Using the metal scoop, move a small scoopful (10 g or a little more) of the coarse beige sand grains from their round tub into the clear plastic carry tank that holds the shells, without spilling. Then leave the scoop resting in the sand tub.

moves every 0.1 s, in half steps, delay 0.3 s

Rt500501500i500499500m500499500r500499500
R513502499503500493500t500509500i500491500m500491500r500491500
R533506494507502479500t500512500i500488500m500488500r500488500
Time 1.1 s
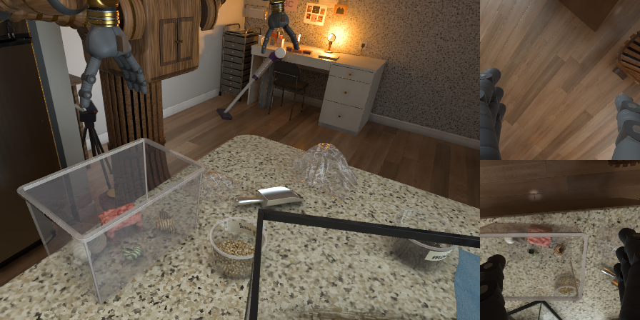C530 R431568428500600500552500585126t500425645i523574647m500574647r477574647e353529458 L549571621519597483402518493126t500576645i523426647m500426647r477426647e502509708

R554510490509504467500t500511499i500489499m500489499r500489499e510576487
R573516487513502458500t500508499i500490499m500490499r500490499e510550491
R583518482515504452500t500507500i500489500m500489500r500489500e512538492
R592516482518506447500t500506500i500488500m500488500r500488500
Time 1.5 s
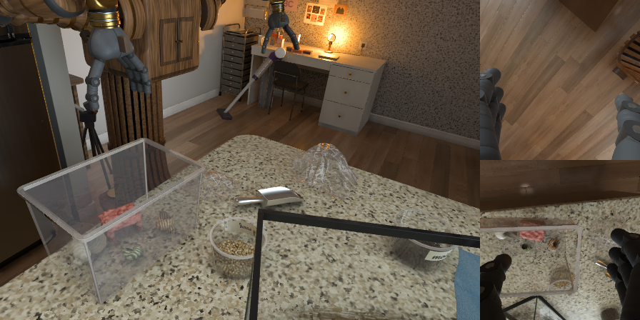C530 R436569427511599503552491585112t500434646i523563647m500563647r477563647e353531457 L549571621519597482402518493126t500576645i523426647m500426647r477426647e502509708

R603516482520508441500t500507500i500488500m500488500r500488500
R609518478522510436500t500507500i500488500m500488500r500488500
R609518478522514431500t500508499i500488500m500488500r500488500
R599512480520518430500t500509499i500488500m500488500r500488500
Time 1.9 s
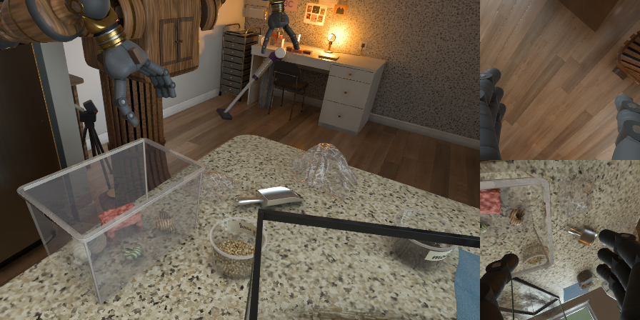C530 R455572424546587514547462580091t500442645i523550647m500550647r477550647e356544455 L549571621519597483402518493126t500576645i523426647m500426647r477426647e502509708

R587502488517522433500t500510500i500488500m500488500r500488500
R575494503514526439500t500511500i500488500m500488500r500488500
R563488515514528445500t500511500i500488500m500488500r500488500
R549490522515532452500t500511500i500494500m500494500r500494500
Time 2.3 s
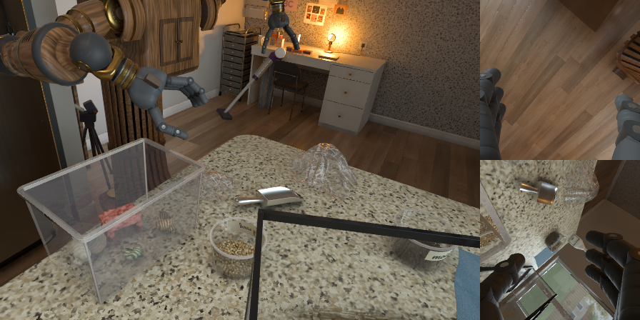C530 R479575420584551518527431567068t500450645i523536647m500536647r477536647e359559456 L549571620519597483402518493126t500576645i523426647m500426647r477426647e502509708

R537496526515534459500t500512500i500495500m500495500r500495500
R524504525516538466500t500512500i500496500m500496500r500496500
R512510522520540472500t500512500
R503518519523542475500t500502500i500498500m500498500r500498500
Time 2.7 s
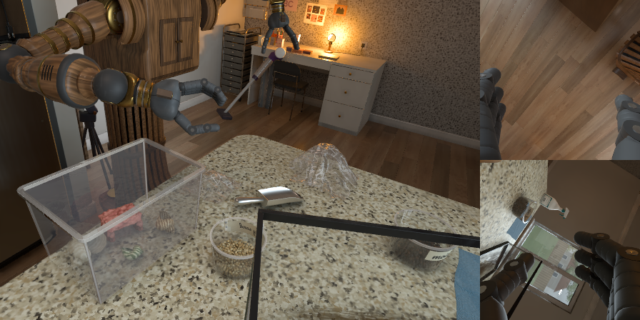C530 R491572422598517504512418556047t500461645i523525647m500525647r477525647e357565458 L549571621519597483402518493126t500576645i523426647m500426647r477426647e502509708

R497530512525546480500t500510497i500494498m500494498r500494498e508598544 Le500502500
R491538505527548487500t500505500i500499500m500499500r500499500e523618564 L497496501
R496542505527546492500t500509498i500497499m500497499r500497499
R505550504530542495500t500501501i500502501m500502501r500502501 L501504503
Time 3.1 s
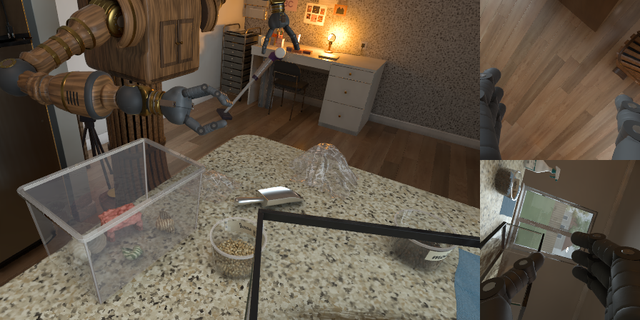C530 R494575426596495471507407537032t500472645i523521647m500521647r477521647e354576463 L549572620519597483402518493126t500576645i523426647m500426647r477426647e501508707

R510550502531540498500t500500501
R516552502532538502500
R526554504533532509500
R534556507536528513500i500501500m500501500r500501500
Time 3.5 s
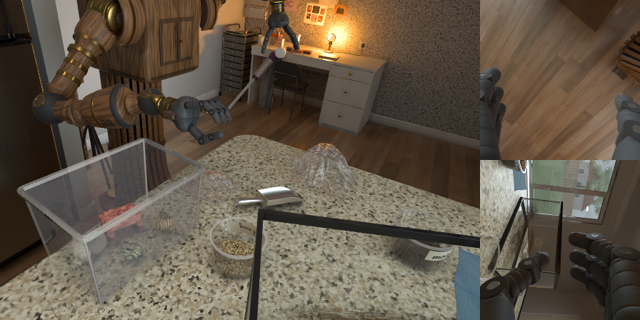C530 R493585427580501440510401513023t500478644i523519646m500519646r477519646e363603479 L549571621519597483402518493126t500576645i523426647m500426647r477426647e502510708

R540558508540530514500
R549564512543532522500
R560570518547530528500
R563574530550530536500
